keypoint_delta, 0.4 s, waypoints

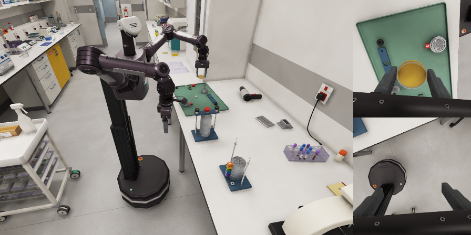R -53 586 748, 0 100 0, -8 0 -100, 110. L 199 615 1428, 0 100 0, -100 0 4, 56. Base. Camera 901, -1 59 81, 100 1 0

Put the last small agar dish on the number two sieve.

R499500500500500499500499499 L499499500504501500495500500 B553406369
